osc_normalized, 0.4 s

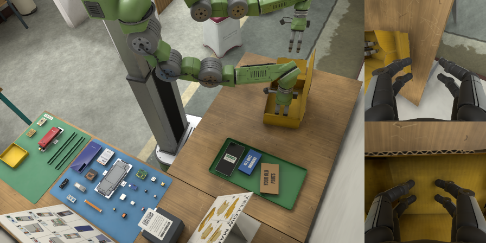R 587 -45 17, 1 0 -100, -6 100 0, 40, tips 18 -28 146, 18 27 146, -18 28 146, -18 -28 146. L 573 300 96, 3 -42 -91, -5 90 -42, 53, tips 19 35 146, 18 -34 146, -18 -36 146, -18 35 146. Base. Camera 636 -896 1128, -35 48 -80, 91 37 -17

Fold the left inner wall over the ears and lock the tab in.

[0.000, 0.000, 0.000, 0.000, 0.000, 0.000, 0.34, 0.000, 0.000, 0.000, 0.000, 0.002, 0.006, 0.000, 0.000, 0.000, 0.000, 0.000, 0.000, -0.013, -0.003, 0.006, 0.000, 0.000, 0.000, 0.15, 0.000, 0.000, 0.000, 0.000, 0.000, 0.000, 0.000, 0.000, 0.000, 0.000, 0.000, 0.000, 0.000, 0.000, 0.000]
